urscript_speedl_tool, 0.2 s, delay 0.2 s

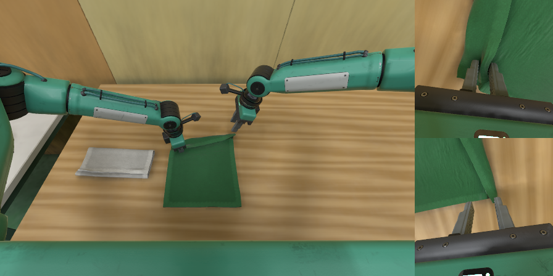R 102 515 465, -26 96 7, 1 -7 100, 35. L -111 616 430, 5 99 11, 32 8 -94, 19. Base. Head 0 52. Camera 1435, 0 79 61, 100 0 0

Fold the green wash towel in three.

speedl(in_tool([0.000, 0.000, 0.000, 0.00, 0.00, 0.00]), a=5) # right
rq_move(173) # right
speedl(in_tool([-0.001, -0.018, -0.002, 0.30, 0.00, 0.03]), a=5) # left
rq_move(240) # left
set_base([0.000, 0.000, 0.00])
set_head([0.00, 0.00])
